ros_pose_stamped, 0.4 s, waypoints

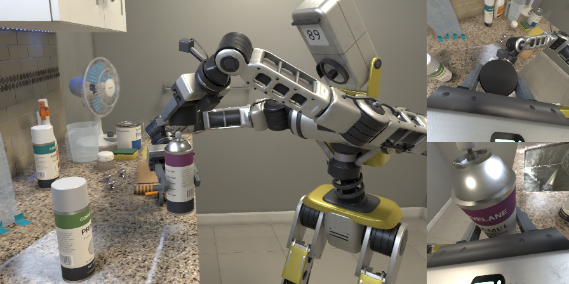R 507 -204 148, 41 81 -41, 89 -45 0, 66. L 499 -212 312, -7 -77 -63, -100 9 0, 64. Camera 1042 359 464, -73 -63 -27, -66 76 0
right_pose: {position: {x: 0.5069, y: -0.2038, z: 0.1481}, orientation: {x: -0.715, y: -0.440, z: -0.462, w: 0.285}}
right_gripper: {position: 0.0658}
left_pose: {position: {x: 0.4989, y: -0.2123, z: 0.3122}, orientation: {x: 0.610, y: -0.666, z: 0.290, w: 0.316}}
left_gripper: {position: 0.0640}

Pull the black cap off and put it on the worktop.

right_pose: {position: {x: 0.5181, y: -0.2424, z: 0.1320}, orientation: {x: -0.737, y: -0.401, z: -0.478, w: 0.260}}
right_gripper: {position: 0.0557}
left_pose: {position: {x: 0.5349, y: -0.1729, z: 0.2461}, orientation: {x: 0.652, y: -0.624, z: 0.311, w: 0.298}}
left_gripper: {position: 0.0540}
